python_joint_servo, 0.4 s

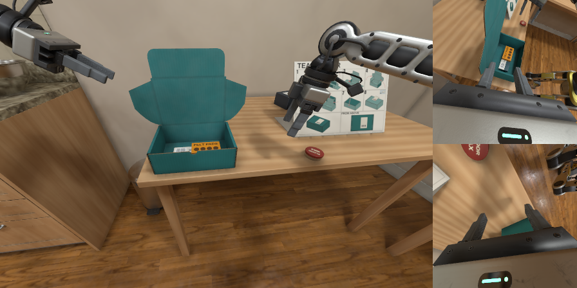R joints 112 55 -96 89 -72 92 -34, 484 -279 910, 8 17 -98, -93 36 -2, 82. L joints 96 42 -58 56 125 -97 -54, 543 215 1047, 8 -81 -58, -99 -11 3, 41. Torso joints 231. Base. Head -7 36. Camera 127 -11 1119, 80 -10 -59, -12 -99 0
right.servo_j([1.951, 0.964, -1.682, 1.551, -1.263, 1.613, -0.594])
right.gripper.move(0.082)
left.servo_j([1.679, 0.735, -1.019, 0.979, 2.177, -1.689, -0.934])
left.gripper.move(0.041)
torso.move(0.231)
base.move(0.000, 0.000, 0.000)
head.move(-0.122, 0.632)

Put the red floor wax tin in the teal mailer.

right.servo_j([1.941, 1.158, -1.648, 1.427, -1.284, 1.661, -0.743])
right.gripper.move(0.086)
head.move(-0.119, 0.631)
